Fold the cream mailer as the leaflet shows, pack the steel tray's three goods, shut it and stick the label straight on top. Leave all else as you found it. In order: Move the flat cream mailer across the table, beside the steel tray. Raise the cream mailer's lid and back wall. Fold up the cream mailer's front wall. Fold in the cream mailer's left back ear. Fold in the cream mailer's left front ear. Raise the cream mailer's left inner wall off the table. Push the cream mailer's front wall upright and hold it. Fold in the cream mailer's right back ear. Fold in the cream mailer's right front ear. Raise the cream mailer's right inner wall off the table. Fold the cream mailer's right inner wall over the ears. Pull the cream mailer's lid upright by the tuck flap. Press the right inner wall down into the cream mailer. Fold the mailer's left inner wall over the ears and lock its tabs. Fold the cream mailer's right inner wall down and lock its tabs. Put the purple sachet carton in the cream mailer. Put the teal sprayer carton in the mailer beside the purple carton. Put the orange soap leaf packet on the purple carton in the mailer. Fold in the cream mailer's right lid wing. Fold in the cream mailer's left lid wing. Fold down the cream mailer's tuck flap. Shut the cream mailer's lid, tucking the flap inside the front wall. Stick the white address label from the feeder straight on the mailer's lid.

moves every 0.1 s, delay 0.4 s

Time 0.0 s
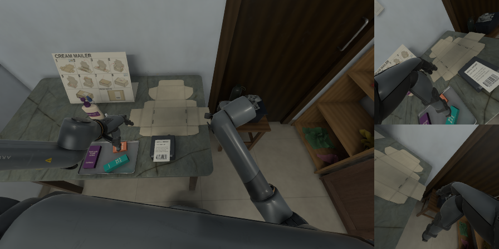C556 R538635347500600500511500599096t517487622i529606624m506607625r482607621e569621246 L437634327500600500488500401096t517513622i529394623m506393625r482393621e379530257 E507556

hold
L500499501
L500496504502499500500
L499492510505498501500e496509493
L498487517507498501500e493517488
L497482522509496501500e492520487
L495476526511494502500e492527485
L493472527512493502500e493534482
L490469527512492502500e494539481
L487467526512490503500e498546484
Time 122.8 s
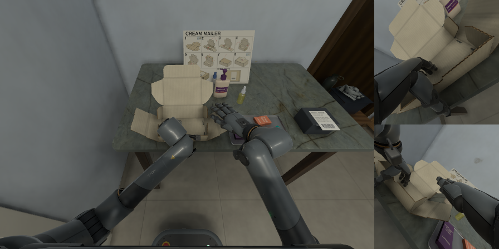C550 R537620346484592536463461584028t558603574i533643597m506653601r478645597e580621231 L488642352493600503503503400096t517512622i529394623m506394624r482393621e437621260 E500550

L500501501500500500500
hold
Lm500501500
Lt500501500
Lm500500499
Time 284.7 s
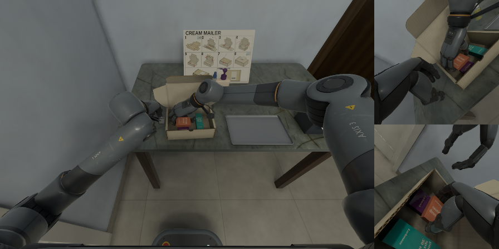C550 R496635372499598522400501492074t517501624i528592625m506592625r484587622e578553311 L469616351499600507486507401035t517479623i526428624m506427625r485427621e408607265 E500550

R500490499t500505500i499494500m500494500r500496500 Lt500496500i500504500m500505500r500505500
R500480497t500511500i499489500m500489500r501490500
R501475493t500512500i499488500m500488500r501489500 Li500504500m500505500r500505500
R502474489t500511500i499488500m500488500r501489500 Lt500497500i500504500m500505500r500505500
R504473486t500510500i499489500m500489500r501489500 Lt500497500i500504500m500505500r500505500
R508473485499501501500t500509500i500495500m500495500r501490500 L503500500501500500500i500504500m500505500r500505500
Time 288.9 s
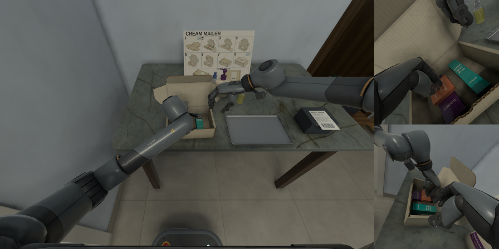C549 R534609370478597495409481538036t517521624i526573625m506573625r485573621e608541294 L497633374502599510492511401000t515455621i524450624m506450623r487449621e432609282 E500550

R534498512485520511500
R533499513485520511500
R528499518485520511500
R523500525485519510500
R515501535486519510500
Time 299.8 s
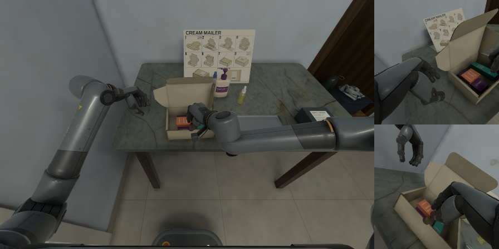C550 R502620358480594528465466587001t517535624i524551624m506554625r487554621e603558298 L455609366541591499485506401036t517479623i526427625m506427625r485427621e411609265 E500550

R497514517492504501500t502522490i499487494m500494496 L500500499
R499514513493504500500t503522490i499486494m500494497
R500512510494504500500t502517493i499489495m500496498
R500507505496503500500t501507497i500494497m500499499
R500504501t500499500i500499500m500501501
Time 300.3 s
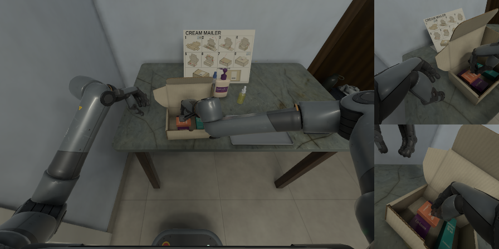C550 R498627371480597511471483594000t517540624i524552625m506551624r487552621e593556305 L455609365541591499485506401036t517479623i526427625m506427625r485427621e411609264 E500550

hold
hold
Ri500498499m500502501
Rt500502499m500502501
R501509499
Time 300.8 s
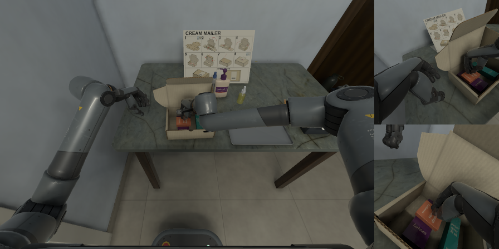C550 R497632376480598504476492597000t516542623i524552625m506549623r487551620e588557308 L455609366540591499485506401036t517479623i526427625m506427625r485427621e411609265 E500550

R500513499
R501516499t501508497i500495498m500500501
R501518499t503522491i499487494m500497499
R501519499t505534482i498480490m500493497
R502520498t506534481i498480489m500493497
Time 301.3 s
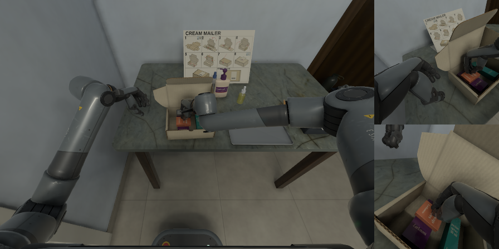C550 R497632376480598504476491597000t516540623i524552625m506548623r487550620e587557308 L455609366540591499485506401036t517479623i526427625m506427625r485427621e411609265 E500550

R502519497t506533482i498479489
hold
hold
hold
L496498505498498488500
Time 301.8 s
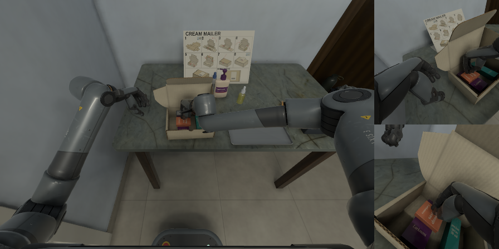C549 R497632377481598506476490596000t516545622i524551624m506547621r487548619e587558309 L455609366540591499485506401036t517479623i526427625m506427625r485427621e411609266 E500550

L492495510497497477500
L491496523497498479500
L492496538498498485500
L493497549498498489500
L493498551498498490500
L494498550499498490500
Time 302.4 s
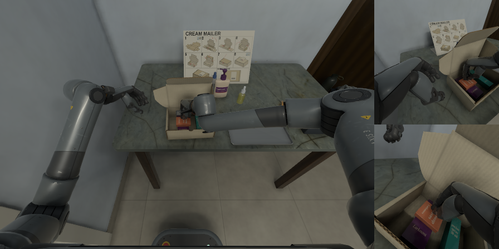C549 R497632377481598506476490596000t516545622i524551625m506547621r487548619e587558309 L453607368559581499489506401036t517479623i526427625m506427625r485427621e412611265 E500550

L498499546499498491500
L511500533
L523502519500499499500
L529503510
L531504506
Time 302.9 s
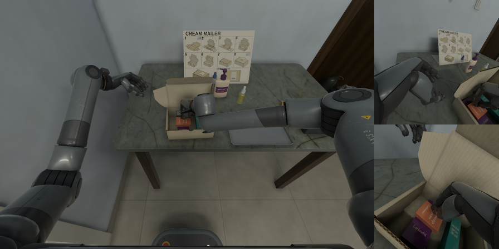C549 R497632377481598506476490596000t516545622i524551625m506547621r487548619e587558309 L450604393575566498492506400036t517479623i526427625m506427625r485427621e417603283 E500550

L528504502
L523503501
L513502501
hold
hold
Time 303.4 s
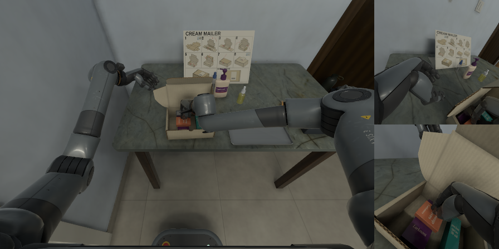C549 R497632377481598506476490596000t516545622i524551625m506547621r487548619e587558309 L463604400577564498493505400036t517479623i526427625m506427625r485427621e424599290 E500550

hold
hold
L500502503
L500503504
L500504505
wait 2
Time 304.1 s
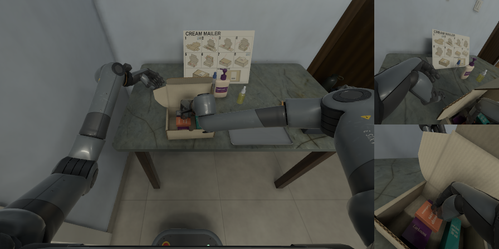C549 R497632377481598505476490596000t516545622i524551625m506547621r487548619e587558309 L468604399577564498493506400036t517479623i526427625m506427625r485427621e426600290 E500550

hold
L497503494
L494503485
L495503481501500500500
L498503481503500499500
L502504482504500499500
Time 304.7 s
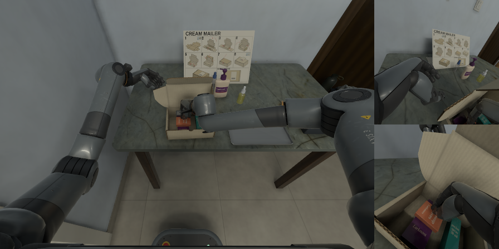C549 R497632377481598505476490596000t516545622i524551625m506547621r487548618e587558309 L468605400577564498493506400036t517479623i526427625m506427625r485427621e426601289 E500550

L506504482504501499500
L510504483504501499500
L514504486503500500500
L518504490t500504501
L522504495t501505501
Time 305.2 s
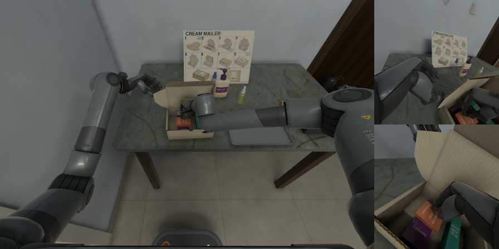C549 R497632377481598505476490596000t516545622i524551625m506547621r487548619e587558309 L466605390577564502494510401035t517479623i526427625m506427625r485427621e424608280 E500550

L524504500t501505501
L524503503t501505501
L522502508
L519501512500500500500
L512501510t502500500
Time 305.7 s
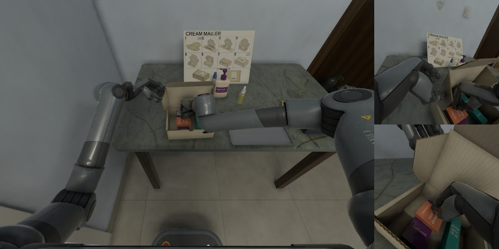C549 R497632377481598506476490596000t516545622i524551625m506547621r487548619e587558309 L475606382577564505494515401034t516478623i526427625m506427625r485427621e427613273 E500550

Lt502499500
Lt502498500
Lt502497500
Lt501498500i500504500m500503500r500503500
L501503501i499506500m500505500r500505500
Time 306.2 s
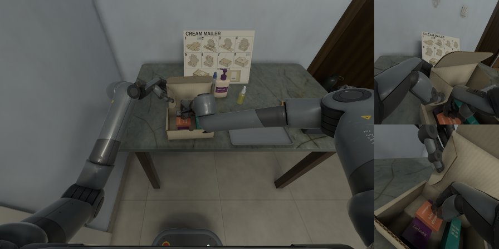C549 R497632377481598505476490596000t516545622i524551625m506547621r487548618e587558309 L483606385577564504493515401039t516483624i526427625m506427625r485427621e431613276 E500550

Lt500499500i499506500m500505500r500505500
L502503500m500506500r500505500
L502504500i500500499m500505500r500505500
Lm500506500r500505500
Lm500506500r500505500
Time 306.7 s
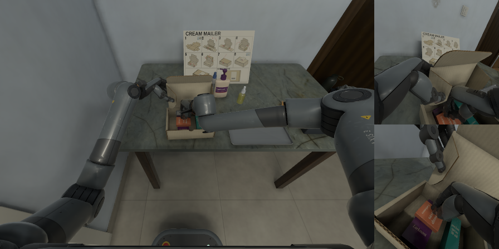C549 R497632377481598505476490596000t516545622i524551625m506547621r487548619e587558309 L484606384577563505493515401034t517482624i525431625m506431625r485431621e431613276 E500550

Lt501490499i500504500m500502499
Lt502475494i499511497m500505497
Lt504463487i499518494m500509495r500501500
Lt504466487i498519493m500511495
Li498519493m500513495r500502500
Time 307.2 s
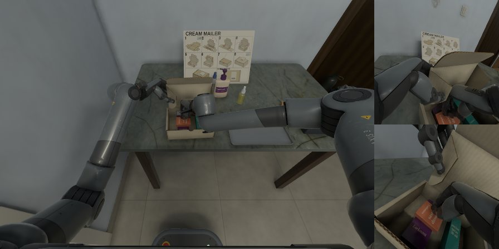C549 R497632377481598505476490596000t516545622i524551625m506547621r487548618e587558309 L484606384577563505494515401031t516482624i525432624m506437625r486437621e431613275 E500550

Lt502483493r500504500
Lt502485494m500511496r500505500
Lt502481491i498518492m500512495
hold
Lt503478490i498520492m500514494r500503500
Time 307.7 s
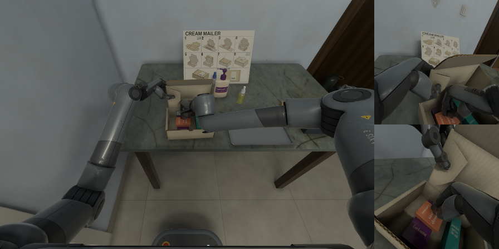C549 R497632377481598505476490596000t516545622i524551625m506547621r487548619e587558309 L484606384577563505494515401001t518459619i525440623m506442623r486440621e431613275 E500550

Lt502483493i499515494m500510495r500502500
L499503501t501494498i500505498m500503498r500501500
L500503500t500500499i500499500m500499500r500498500
L500503500t500501500i500498500m500498500r500497500
L500503500t500501500i500498500m500498500r500497499
L500503499t500502500i500498499m500498499r500497500
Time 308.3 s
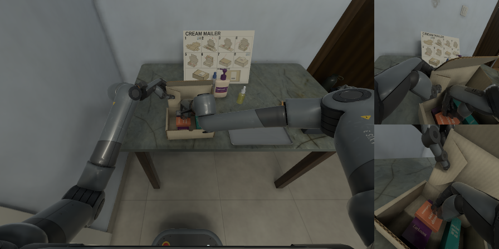C549 R497632377481598505476490596000t516545622i524551625m506547621r487548619e587558309 L484606384577563505494516401001t517461620i524443623m506444624r487445622e431613275 E500550

L500503499t500506500i501495499m500494499r499493500
L498502500t500516502i501487500m500488499r499486499
L495501499t500525502i502479500m500480499r498481499
L492500499t500525501i502479500m500481499r499488500
L490500499t500514501i501488501m500491501r499492500
